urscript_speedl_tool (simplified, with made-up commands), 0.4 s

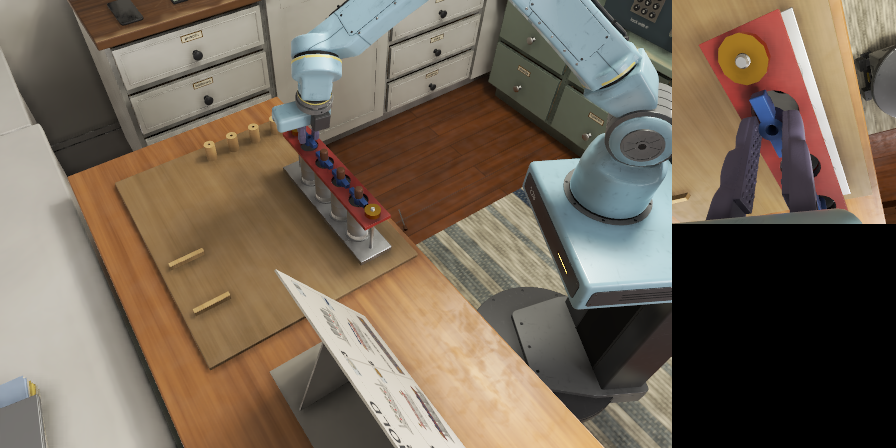R -59 698 826, -9 98 17, 92 2 40, 16. Camera 1703, -1 76 65, 100 2 0

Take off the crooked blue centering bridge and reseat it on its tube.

speedl(in_tool([-0.005, 0.003, 0.023, 0.03, 0.03, 0.01]), a=5)
rq_move(224)
